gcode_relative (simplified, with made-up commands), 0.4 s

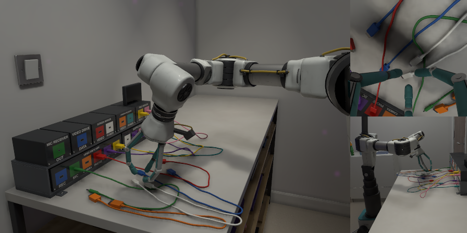R 563 -90 42, 41 -17 -90, 16 98 -11, 27, tips 0 -20 199, 17 10 199, -17 10 200. Base. Camera 199 548 393, 37 -89 -25, -93 -38 -1

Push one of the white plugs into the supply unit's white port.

G91 G1 X-0.7 Y0.8 Z-17.4 A-0.2 B-0.3 C0.1 S26.9
